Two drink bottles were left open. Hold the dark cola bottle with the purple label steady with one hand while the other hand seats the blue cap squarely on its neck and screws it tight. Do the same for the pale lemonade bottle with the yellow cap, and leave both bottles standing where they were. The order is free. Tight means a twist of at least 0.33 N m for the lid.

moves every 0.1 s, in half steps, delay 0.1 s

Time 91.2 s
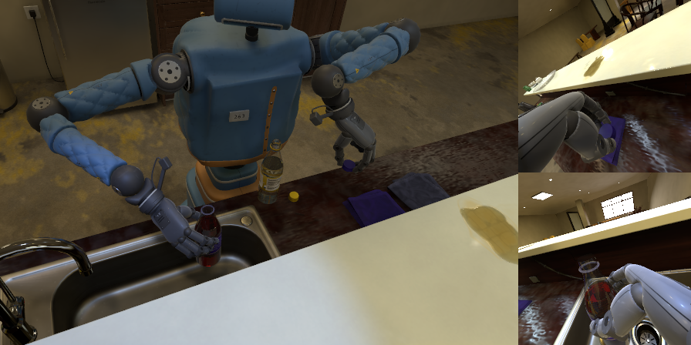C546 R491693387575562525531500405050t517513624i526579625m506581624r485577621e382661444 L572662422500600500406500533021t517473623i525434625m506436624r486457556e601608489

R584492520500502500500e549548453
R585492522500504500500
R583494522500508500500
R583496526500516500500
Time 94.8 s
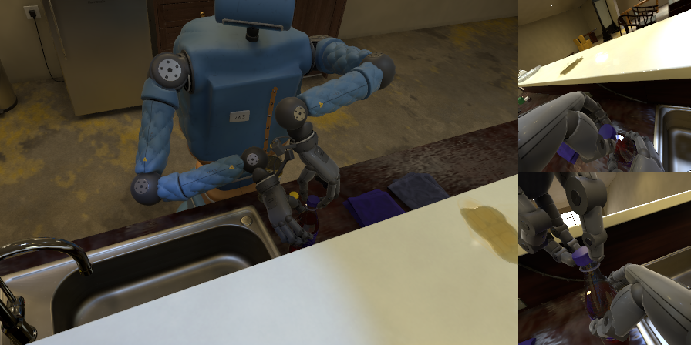C546 R551703402578562490488500401050t517513624i526579625m506581625r485577621e444702425 L550675403495599488405499533021t517473623i525435625m506436624r486457556e586624472

L496504500518500494500
L500500502508500496500
Lt504472490m500512495
hold
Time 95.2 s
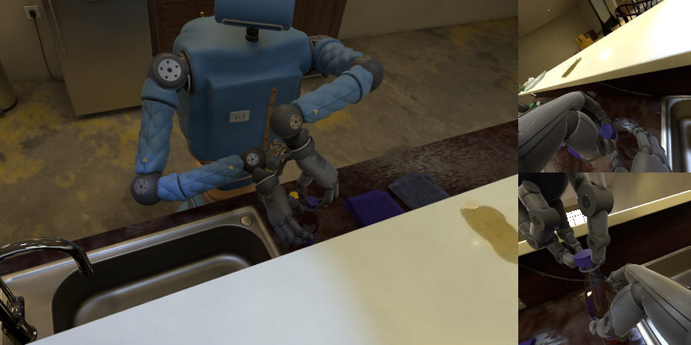C546 R551703402578562490488500401050t517513624i526579625m506581625r485577621e444702425 L550676402500600500405500533021t517474623i525435625m506437624r486457556e579626469

hold
L500500502500542502500
L500500502500582502500
L502500506500596500500
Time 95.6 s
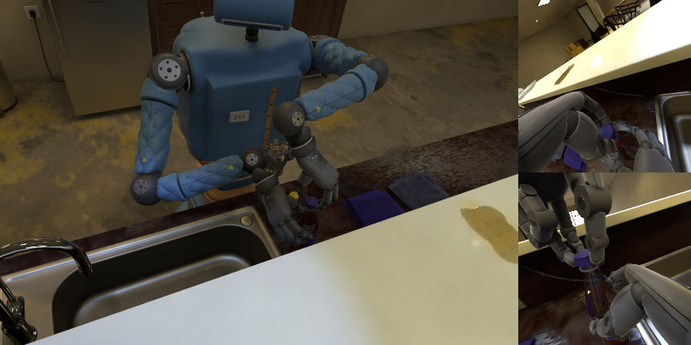C546 R550703402578561490488500401050t517513624i526579625m506581625r485577621e444702425 L550676402500600500415500552021t517474623i525435625m506437624r486457556e582625470

L500500504500598500500
L500502502500596502500
L500502502500596502500e571526532
L500500502500594500500
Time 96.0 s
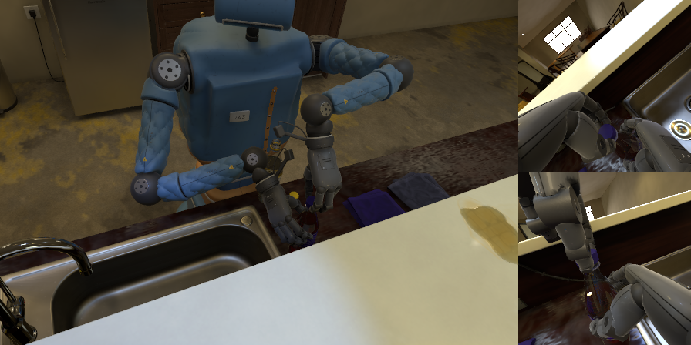C546 R551703402578562490488500401050t517513624i526579625m506581625r485577621e444702425 L550676402500600500472500596021t517473623i525435625m506437624r486457556e601628478

L498502502500590500500
L500502502500584502500
L500502502502582502500
L500502502502582500500
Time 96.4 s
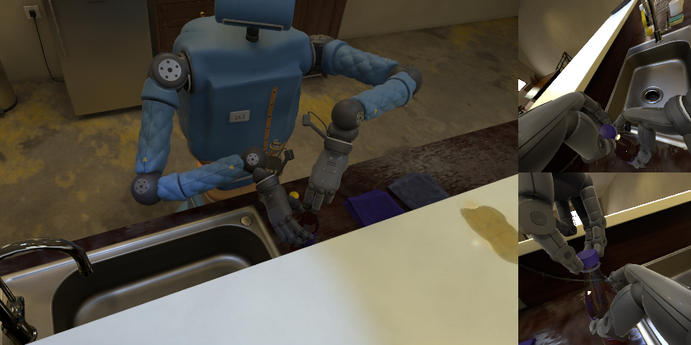C546 R551703402578562490488500401050t517513624i526579625m506581625r485577621e444702425 L550676402500600500538500593021t517473623i525435625m506437624r486457556e611635482

L498500502500580500500
L498502502500580500500
L498502502502584500500
Ri500485498r499496500 L498500502502586500500
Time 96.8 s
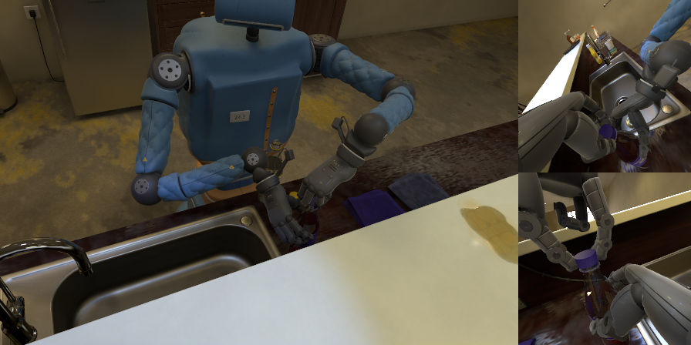C546 R551703402578562490488500401050t517513624i526579625m506581625r485577621e444702425 L550676402501600500585499553021t517473623i525435625m506437624r486457556e609644479

Rt500528494i500485498r499496500 L496500504500580502500
Ri500485497r499496500 L496500504500570502500
Ri500485497r499496499 L498502504502564498500
Ri500485498r499496499 L498500504502544498500e423478476
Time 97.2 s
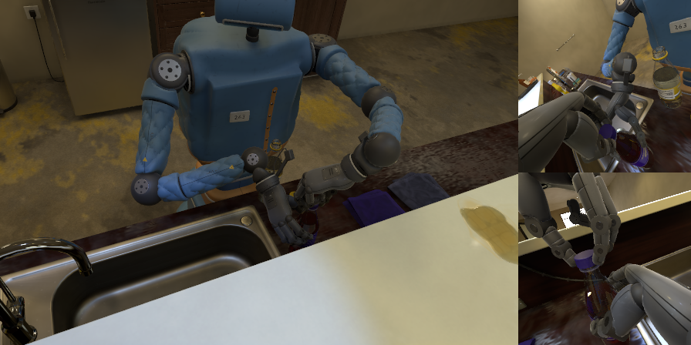C546 R551703402578562490488500401050t516513623i526579625m506581625r485577621e444702425 L550677402500600500600500498021t517473623i525435625m506437624r486457556e594647470

Rt501528494i500485498r499496499
Ri500486498r499496500
Ri500485498r499496500 L500500504500500500500
Ri500485498r499496500
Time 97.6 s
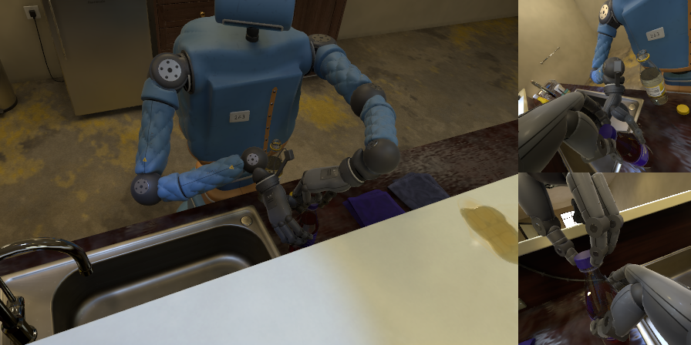C546 R551703402578562490488500401050t517513623i526579625m506581625r485577621e444702425 L550677402500600500599500485021t517473623i525435625m506437624r486457556e586644467

Ri500485498r499496499 Lt502475492i499514496m500510496
Ri500485498r499496499 Lt501488497i500506498m500505498
Ri500485498r499496499 Lt500501500i500499500m500500499
Ri500485498r499496500 Lt500501500m500499500
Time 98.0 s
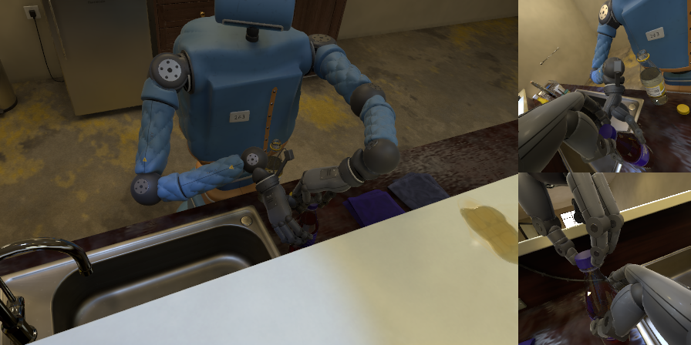C546 R551703402578562490488500401050t517513623i526579625m506581625r485577621e444702425 L550677402500600500599500484022t517474623i525434625m506436624r486457556e585644467

Ri500485498r499496500 Lt500501500i500499500m500499500
Ri500485498r499496500 Lt500501500i500498500m500498500
Ri500485498r499496499 Lt500503500i500496500m500496500
Ri500485498r499496499 Lt500504500i500495500m500493500r500502504
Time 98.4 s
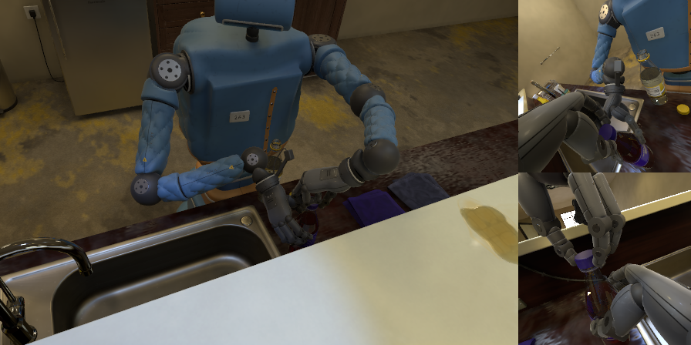C546 R551703402578562490488500401050t517513623i526579625m506581625r485577621e444702425 L550677402500600500599500485027t517477624i525432625m506434624r486457556e585644467

Ri500485498r499496499 Lt500502500i500497500m500495500r500503506
Ri500485498r499496500 Lr500502508
Ri500485498r499496500 Lt500499500
Ri500485498m500490498r499496500 L502498504500482500500r500500504
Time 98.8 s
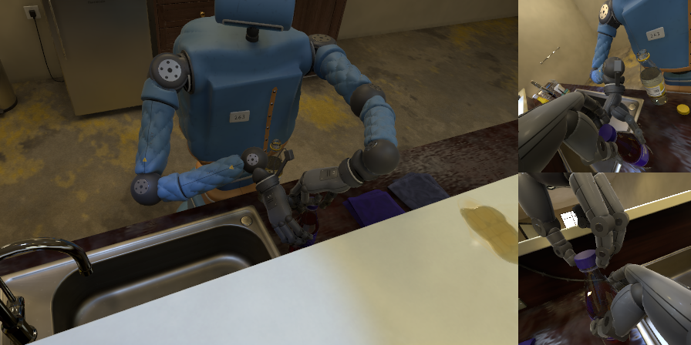C546 R551703402578562490488500401050t517513623i526579625m506581625r485577621e444702425 L550677402500600501599500485034t517479624i526428625m506428624r487460563e585644467

Ri500485498r499496499 L502498504500456500500r500500503
Ri500485498r499496499 L502498506500440500500
Ri500485498r499496499 L500496506498434500500t499500500e575496538
Ri500485498r499496500 L498496504498424500500
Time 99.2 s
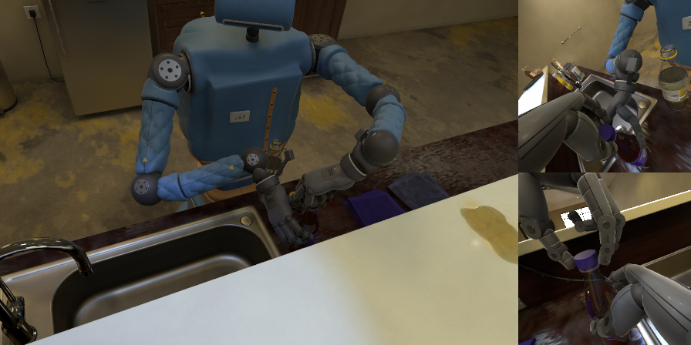C546 R551703402578562490488500401050t517513623i526579625m506581625r485577621e444702425 L550677402501600501598499519033t517478624i526428625m506428624r487460567e597646471

Ri500485498r499496500 L498496504500416502500e557474541
Ri500485498r499496500 L498498504500416502500
Ri500485498r499496499 L500496504500420502500
Ri500485498r499496499 L498496504500422502500
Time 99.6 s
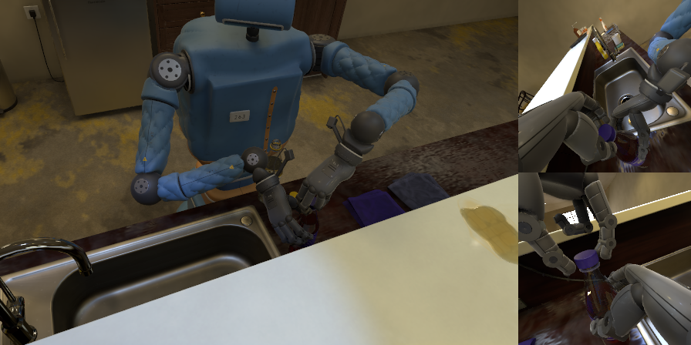C546 R551703402578562490488500401050t517513623i526579625m506581625r485577621e444702425 L550677402501600500569499573033t517478624i526428625m506428624r487460567e610640480

Ri500485498r499496499 L498496502500422500500
Ri500485498r499497500 L498498502500422500500
Ri500485498r499497500 L496498502500416500500e472482485
Ri500485498r499497500 L498498502500408502500
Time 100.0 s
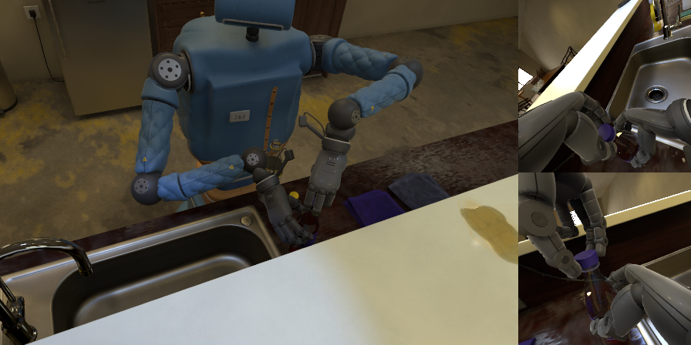C546 R551703402578562490488500401050t517513623i526579625m506581625r485577621e444702425 L550677402500600501515499599033t517478624i526428625m506428624r487460567e610630483

Ri500485498r499496500 L498496500500400502500
Ri500485498r499496500 L498494500500396500500
Ri500485498r499496499 L496496500500394498500
Ri500485498r499496499 L498498500500394500500
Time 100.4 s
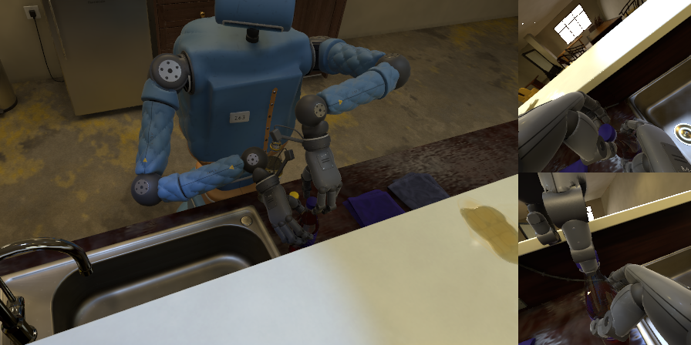C546 R551703402578562490488500401050t517513623i526579625m506581625r485577621e444702425 L550677402499600500443500582033t517478624i526428625m506428624r487460567e598626477

Ri500485498r499496499 L498498502500414500500e425522462
Ri500485498r499497500 L498500504500456500500
Ri500485498r499497500
Ri500485498r499497500
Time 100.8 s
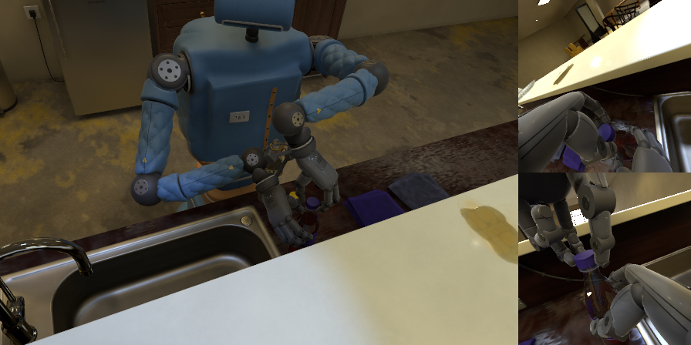C546 R551703402578562490488500401050t517513623i526579625m506581625r485577621e444702425 L550677402499600499410500544033t517478624i526428625m506428624r487460567e583628470

Ri500485498r499496500 L500498504
Ri500485498r499496500 Lt500495500i499505500m500504501
Ri500485498r499496499 Lt500489500i499511500m500510501
Ri500485498r499496499 Lt500489500i499511500m500511500
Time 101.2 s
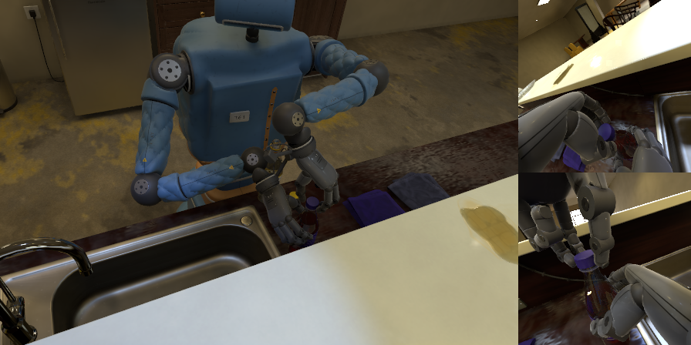C546 R551703402578562490488500401050t516513623i526579625m506581625r485577621e444702425 L550677402500600499411500545029t517476624i526431625m506430625r487460567e583628470

Ri500486498r499496499 L500498504t501494499i500503499m500502499r500500499
Ri501486498r499497500 Lt502483494i500506497m500504496r500500497
Ri501486498r499497500 Lt504473489i499510495m500509494
Ri501486498r499497500 Lt503474490i499513496m500511495r500500497
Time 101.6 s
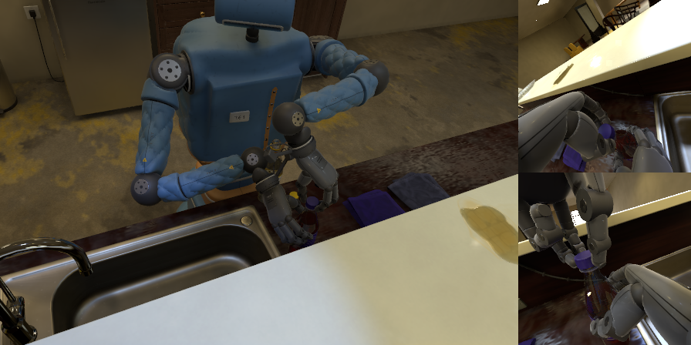C546 R551703402578561490488500401050t516513623i526579625m506581625r485577621e444702425 L550677402499600500411500545023t517472623i525433625m506432624r487460565e583628470

Ri501485498r499496500 Lt503474491i499516496m500514495r500500497
Ri501485498r499496500 L500496502500518500500i499516495r500500497
Ri501486498r499496499 L500496502500558500500r500500497
Ri501486498r499496499 L500496504500588500500r500500497
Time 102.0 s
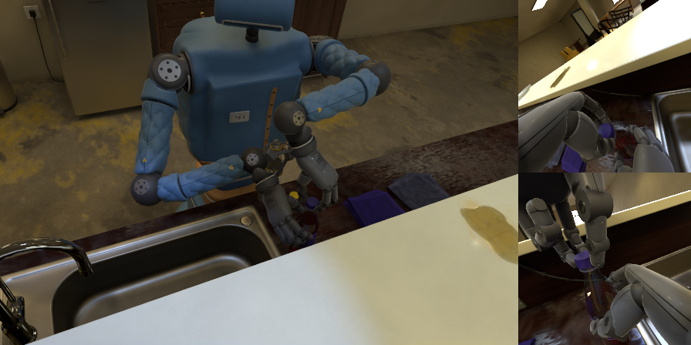C546 R550703402578562490488500401050t516514623i526579625m506581625r485577621e444702425 L549677402500600500417500555022t517472623i525433625m506433624r487460561e584628470

Ri501485498r499496499 L500496506500596500500e581508534
Ri501486498r499497500 L500498504500598500500t503473490r500499498
Ri501486498r498497500 L498498504500598502500
Rt502528495i501486498r498497500 L500496504500594502500
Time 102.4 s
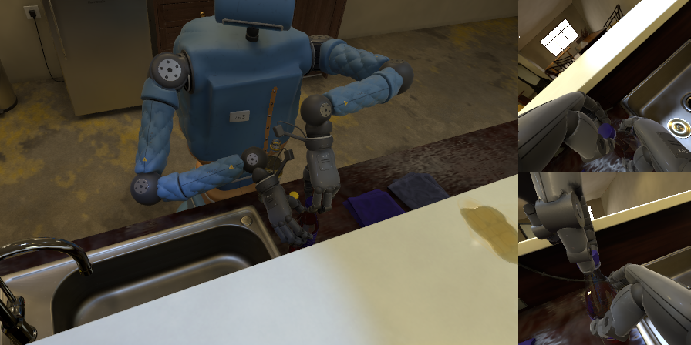C546 R551703402578562490488500401050t516514623i526579625m506581625r485577621e444702425 L549677402500600500476500597022t517472623i525434624m506434624r487459558e602630477

Ri501486498r498496500 L500496504500588500500r500499498e541532521
Ri501486498r498496499 L500498502500584500500
Ri501486498r498496499 L500498502500580500500
Rt502528494i501486498r498496499 L500498502500578500500
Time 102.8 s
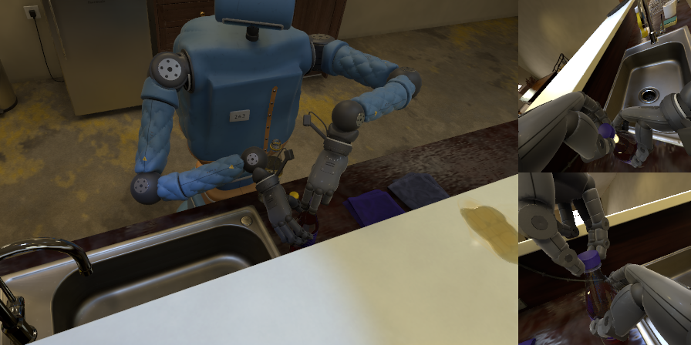C546 R551703402578561490488500401050t517513624i526579625m506581625r485577621e443701425 L549677403500600501541499591022t517472623i525434624m506434624r487458556e611637482

Ri501486498r498497500 L500498502500580500500
Ri501486498r498497500 L500498504498582500500
Ri501486498r498497500 L498498504498574500500
Rt500528494i501486498r498497500 L498496504500546500500t499474490r500499500
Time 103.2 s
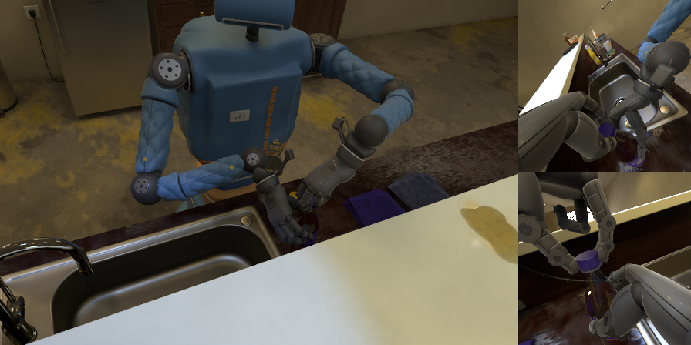C546 R551703402578562490487500401050t518513624i526578625m506580625r485577621e444702426 L550677403500600501585500553021t520471623i525433625m506435624r487458556e609646478

Ri501486498m500491498r498497500
Rt500529494i501487498r498497500 Lt495475491i499517495m500510496
Ri501487498r498497500
Ri501487498r498497500 L500498504498506500500
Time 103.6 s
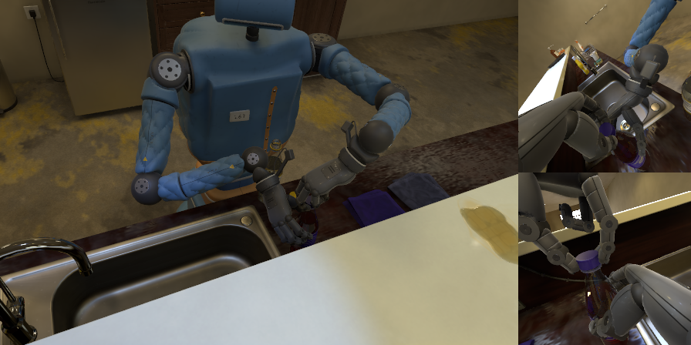C546 R551703402578562489487499401050t518513624i526578625m506580624r485576621e444702426 L550677403500600501591500542020t522471623i525432625m506435624r486457556e605647476

Rt499529494i501487498r498497500 L500498504498524500500
Ri501487498r498497500 L500498504500536500500t493475491
Ri501487498m500492499r498497500 L498498502500526500500
Ri501487498r498497500 L498498504500512500500
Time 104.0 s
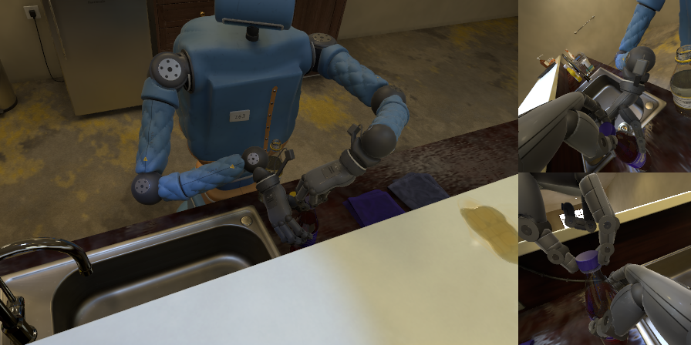C546 R550703402578562489486499401049t518513624i526578624m506580624r485576621e444702426 L550677403500600500596500527020t522470623i525431625m506436624r486457556e602648474

Ri501487498r498497500
Rt498529494i501488498r498497500 Lt491475490
Ri501488498r498497500 L500498502500494500500t495482494i499513496m500507497
Ri501488498r498497500 L500498502500462500500t498495499i500504499m500502499e528490517
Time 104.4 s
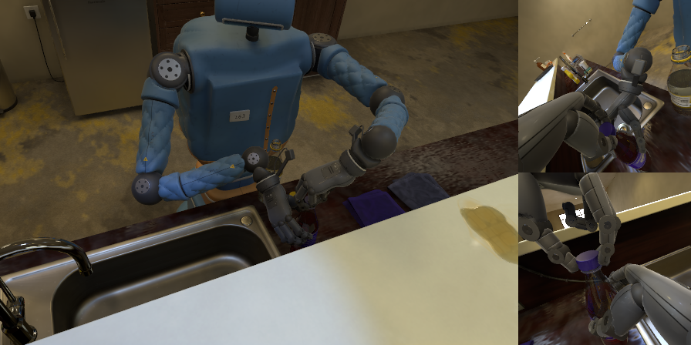C546 R551703402578562489486499401049t518513624i526578624m506580624r485576621e444702426 L550677403500600500597500525020t522470623i525431625m506436624r486457556e601648474

Ri501487498r498497500 L500498504500432500500t500501500i500499500m500499500
Ri501487498r498497500 L500496504500444500500t500501500i500499500m500499500
Ri501487498r498497499 L500494502500476500500t501501500i500498500m500499500
Ri501487498r498496499 L500490500t501502500i500497500m500499500
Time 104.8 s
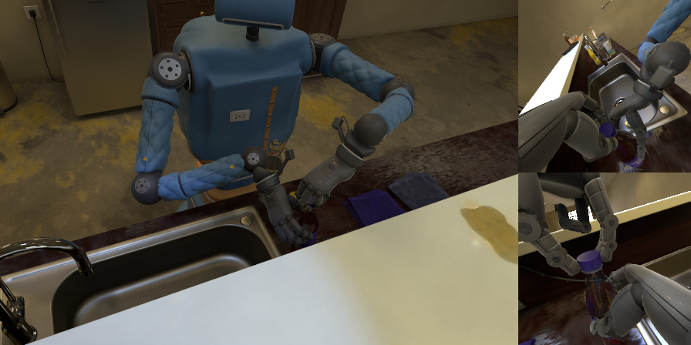C546 R551702402578562490487500401049t516513624i526578624m506581624r485577621e444702425 L550677403500600501580499560025t521473623i526430625m506433624r486457556e609645479

Ri501487498r498496499 L500482502t500506500i501494500m500494500r500501502
Ri501487498r498497500 L498468504t497511500i501491500m500489500r500502506
Ri501487498r498497500 L498454504t496510500i501494500m500491500r500503506
Ri501487498r498497500 L500446502t496506500i500498500r500502506
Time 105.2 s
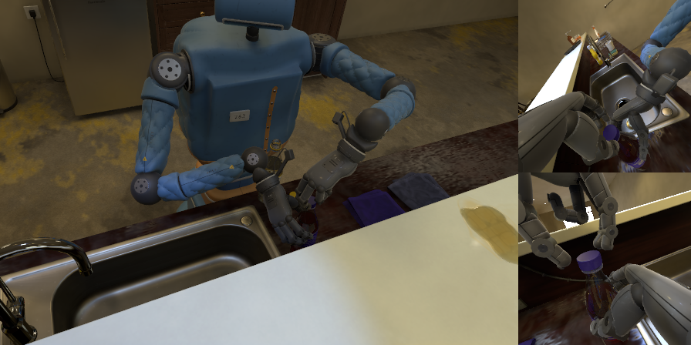C546 R551702402578562490488500401049t516513624i526578624m506581624r485577621e444701425 L550672403500600501580500560040t520480623i526422625m506425625r487459560e609643479

Ri501487498r498496500 L500440502r500501505e486466496
R498492502t501528494i501487498r498496500 L498454510500496502500
R494484502i501487498r498496500 L499482522502492502500
R484470496i501487498r498496499 L499498532506488504500
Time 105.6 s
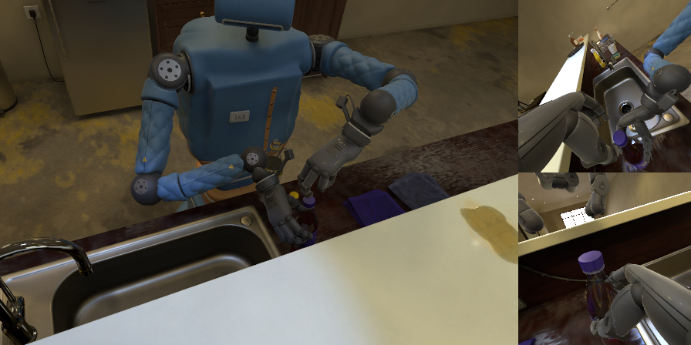C546 R550702402578562491488500401049t515514624i526578624m506581624r485578621e444702425 L549662404499600501579500562046t517484623i526421625m506422624r487460566e607637479

R466454491498496498500t503528494i501487498m500490498r498496499 L499500540508484504500
R444456487498488498500i501488498r498496499e432466490 L497500544508482504500r500500501
R426468482500480500500t504528494i501487498r498496499e400458494 L497502546508482504500
R415478476500474500500i501487498r498496500e380450505 L497502544508482504500
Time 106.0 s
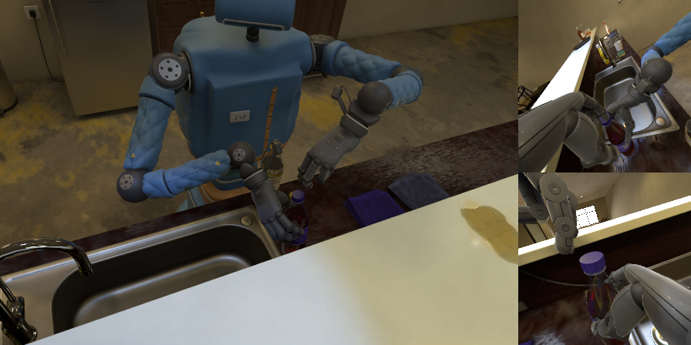C546 R541695400579562495494500400049t514514623i526578624m506581625r485578621e436697423 L549663413496600506570498571046t517484623i526422625m506422624r487460567e613636483

R413486474500468500500i501487498r498496500e374442517 L499502544508482506500
R411488474500466500500t504528494i501487498r498496500e381434527 L499502544508482506500
R411490474500468500500i501487498r498496499e393428531 L499504544508482504500
R413490474500474498500t505528494i501487498r498496499e409428534 L499512540506482502500
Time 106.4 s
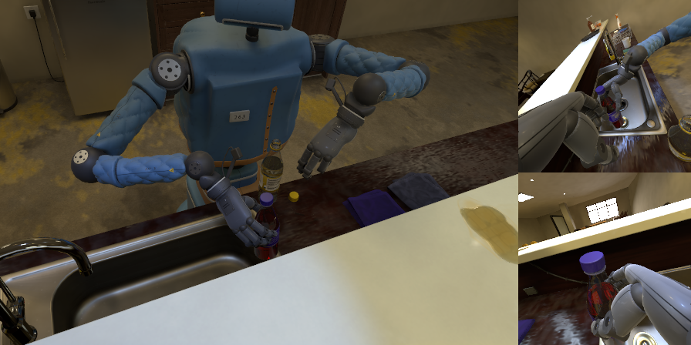C546 R522693394577562514518500402049t515514623i526578624m506581625r485578621e408685427 L549664422491599512560496580046t517484623i526422625m506422624r487460567e619636489

R413490476500482498500i501487498r498496499 L501524536502482500500
R412492480500490500500i501487498r498496500 L503534534500482500500
R412496484500496500500i501487498r498497500 L503544532500482498500
R414498484500498500500i501487498r498497500 L503550530498482496500
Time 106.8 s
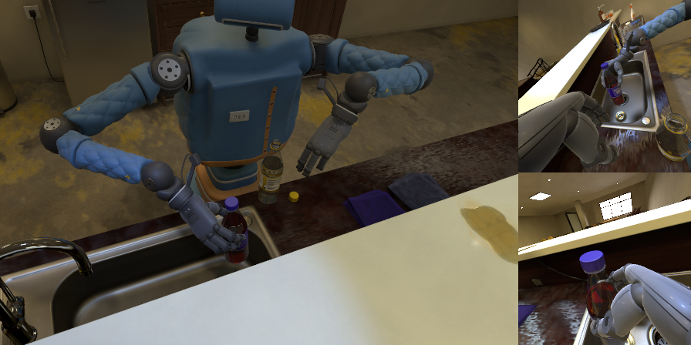C546 R502693389575562523529500404049t516514624i526578624m506581625r485578621e390670436 L549670430489599512548495588046t517484623i526422625m506422624r487460567e624636495

R414500484500498500500i501487498r498496500 L501550528498482494500e512506514
R424512486500496500500i501487498r498496500 L501550528498482496500e510506512
R438530489500494500500i501487498r498496499 L503548528496480496500
R456552493500490500500i501487498r498496499 L503550530496480496500
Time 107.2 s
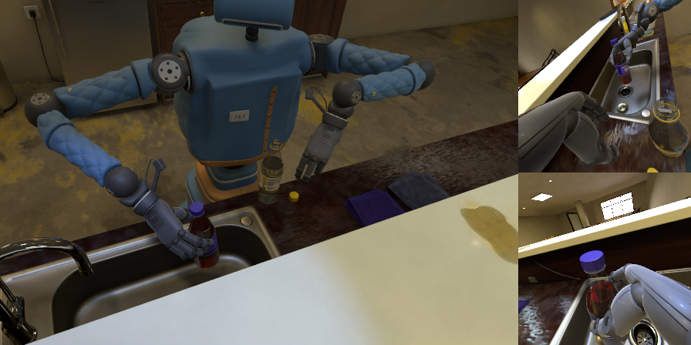C546 R484696385575561525531500405049t516514624i526578624m506581625r485578621e381659445 L549682435491599508534495594046t517484623i526422625m506422624r487460567e626638498

R470568495500488500500i501487498r498496499 L503550530498482496500
R480580496500486500500i501487498r498497500 L503550528498482494500
R482584496500486500500i501487498r498497500 L501550528498480494500
R480584496498486500500i501487498r497497500 L501550530498480496500
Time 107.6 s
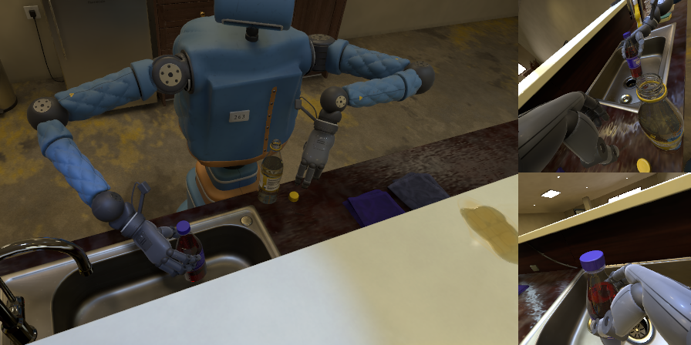C546 R477712383572561532540500408049t516514624i526578624m506581625r485578621e381662445 L549694441494600505520496598046t517484623i526422625m506422624r487460567e628641499

R480582498498486500500i501487498r497496500 L501550530498482496500
R484574498500488502500i501487498r497496500 L503550530498482496500e492524488
R488562498500490502500i501487498r497496499 L501548528496480496500
R492544500498492500500t504527494i501487498r497496499 L501548528496482496500
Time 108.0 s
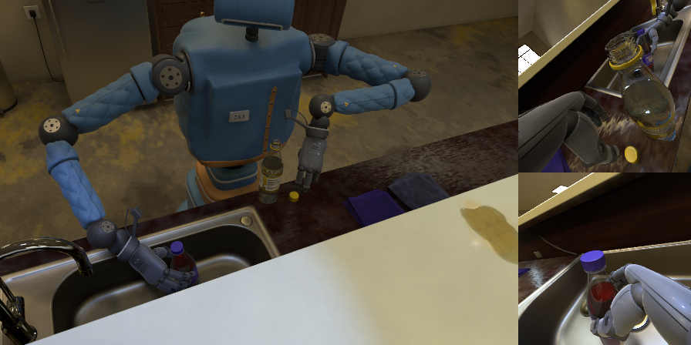C546 R473731382569561539549501413049t516514624i526578624m506581625r485578621e385674444 L550705447496600502505498600046t517484623i526422625m506422624r487460567e627647497

R496528502i501487498r497496499 L501546526498484494500
R498514502i501487498r497497500 L503536522498486496500
R500504502i501487498r497497500 L500524516498490498500
R500500502i501486498r497497500 L500512510
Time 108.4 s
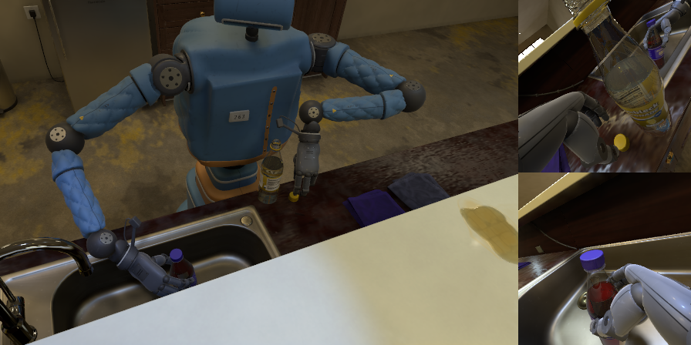C546 R472737382568561540551500414049t517514624i526578624m506581624r485577621e388680443 L550714451499600500494500600046t517484623i526422625m506422624r487460567e625654494

Ri501486498r497497500
Ri501486498r497497500
Rt501527494i501486498r497497500
Ri501486498r497497500
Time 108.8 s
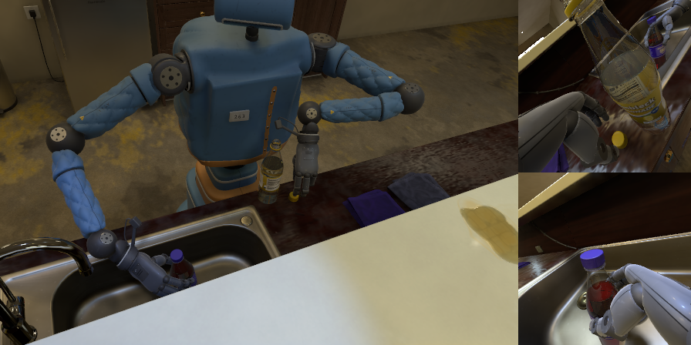C546 R472737382568561540551500414049t518514624i526579625m506581624r485577621e388681443 L550716452499600500492500600046t517484623i526422625m506422624r487460567e624656493

R502500506498500504500i502486498r497497500
R508500510496500510500t500527494i502486498r497497500
R510498510494500512500i502486498r497497499
R510498510492500510500i502486498r497496499
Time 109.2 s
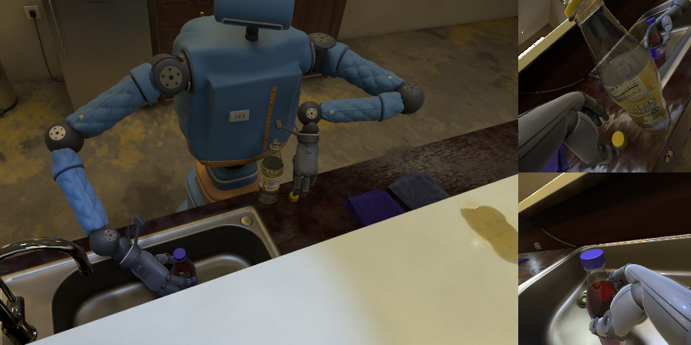C546 R473738383565565539551500414049t518514624i526579625m506581624r485577621e388679443 L550716452500600500492500600046t517484623i526422625m506422624r487460567e624656493

R508500510494500508500i502486498r497497500
R506498506496500506500i502486498r497497500
R502498504i502486498r497497500
Rt500527494i502486498r497497500
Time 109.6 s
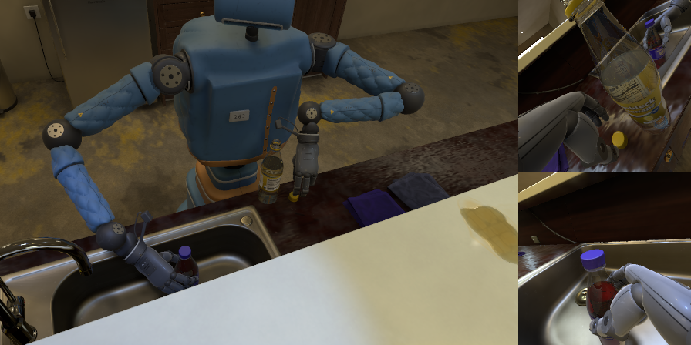C546 R475738384562570536551500414049t518514623i526579625m506581624r485577621e387677443 L550716452500600500492500600046t517484623i526422625m506422624r487460567e624656493

Ri502486498r497497500
Ri502486498r497496500
R502500504t500524495i500487498m500491498r499497499
Rt500511499i501494500m500496500r499498500
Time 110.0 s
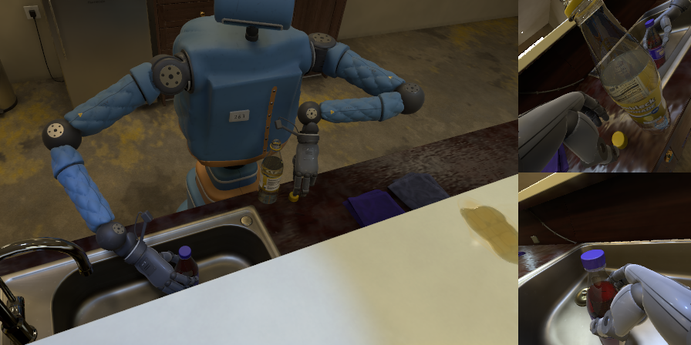C546 R475738384562570536551500414049t517514623i526579625m506581624r485577621e387677442 L550716452500600500492500600046t517484623i526422625m506422624r487460567e624656493

R500498504t500499500i500501500m500500501r500501500e502498496
R498498504i500501500m500501500e502496494
Rt500499500i500501500m500501500r500502500
R498496504t500499500i500501500m500502499r500502500
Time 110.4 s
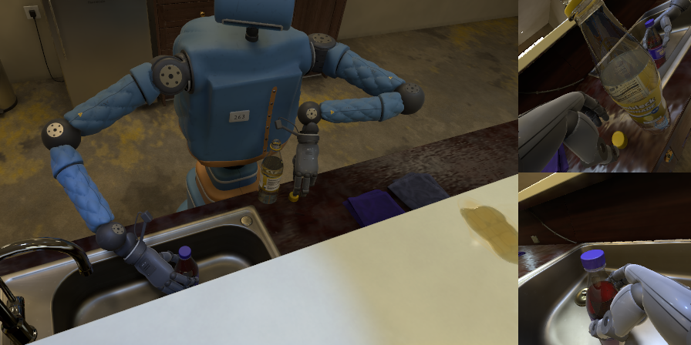C546 R474738384562570536551500414055t518511624i527581625m506583625r485579621e387676442 L550716452499600500492500600046t517484623i526422625m506422624r487460567e624656493

Rt500498500i500503500m500503500r500504500
R496492500t499491500i501509500m500509500r499511500
R494488498t499485499i501515499m500516499r499515500
R490478494t500485500i502518499m500517499r499515499
